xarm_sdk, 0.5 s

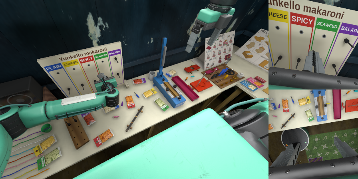R 394 -443 520, 0 0 -100, 1 -100 0, 110. L 656 -61 280, 99 0 -16, 0 -100 0, 5. Base. Camera 136 -23 746, 57 -28 -78, -43 -90 1
right.set_servo_cartesian([394.4, -442.7, 519.7, 179.8, 0.2, 0.4])
right.set_gripper_position(850)
left.set_servo_cartesian([655.7, -60.9, 280.1, 179.7, -80.5, 0.2])
left.set_gripper_position(40)
base.move(0.0, 0.0, 0.0)

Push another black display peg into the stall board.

right.set_servo_cartesian([394.5, -442.7, 519.4, 179.9, 0.2, 0.5])
left.set_servo_cartesian([693.6, -97.0, 302.4, 178.1, -89.7, 2.0])
left.set_gripper_position(3)
